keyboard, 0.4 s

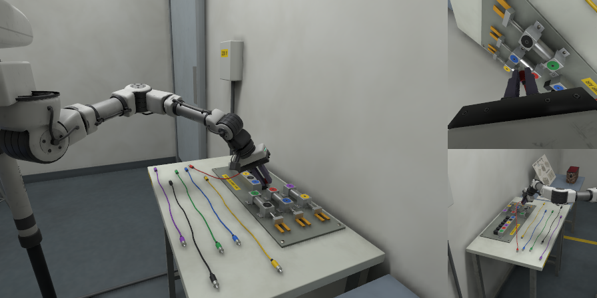R 143 369 751, 55 83 6, -80 51 33, 12. Base. Camera 1335, 0 33 94, 100 -1 0

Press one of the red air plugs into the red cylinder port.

> d18 r2 w39 i23 e6 j3 x12
